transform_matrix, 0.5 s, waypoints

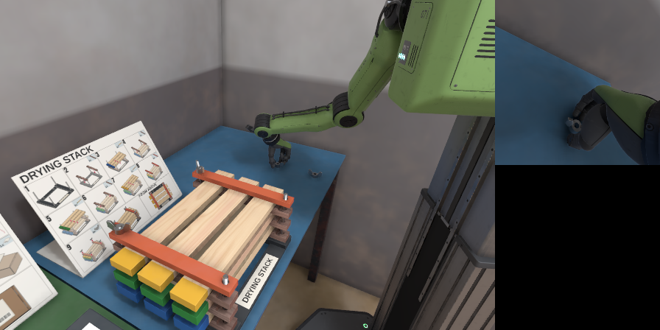R 323 -486 15, 0 0 -100, -71 -71 0, 34, tips 15 22 124, 24 71 125, 6 72 125, -10 40 66. Base. Camera 375 583 609, 6 -87 -50, -100 -8 3
matrix: 0.707 -0.707 -0.002 0.323 -0.707 -0.707 0.000 -0.486 -0.001 0.002 -1.000 0.015; gripper: 0.034; thumb: 0.015 0.022 0.124; index: 0.024 0.071 0.125; middle: 0.006 0.072 0.125; ring: -0.010 0.040 0.066
base: 0.000 0.000 0.000

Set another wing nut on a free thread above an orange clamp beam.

matrix: 0.708 -0.706 -0.004 0.323 -0.706 -0.708 -0.003 -0.486 -0.001 0.004 -1.000 0.015; gripper: 0.026; thumb: 0.015 0.027 0.124; index: 0.024 0.068 0.125; middle: 0.006 0.068 0.125
